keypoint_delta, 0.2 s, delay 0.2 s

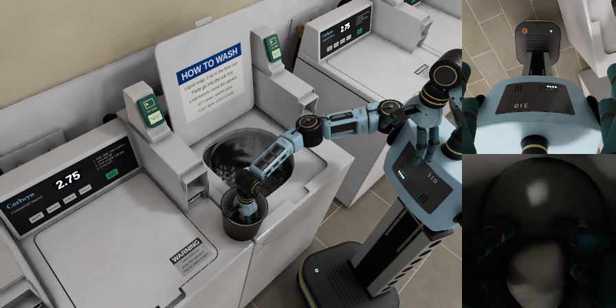R 125 1199 686, 2 100 -7, -67 7 74, 29, tips 18 -25 129, 19 19 128, -19 29 130, -19 -28 130. L 490 660 624, 0 100 0, -36 0 93, 112, tips 19 66 131, 19 -66 131, -19 -66 131, -19 66 131. Camera 2127, 5 77 64, 100 -7 0

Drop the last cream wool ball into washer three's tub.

R499495499497500504504500498t500500500i500500500m500491498r500509498 L500500500500500500500500500
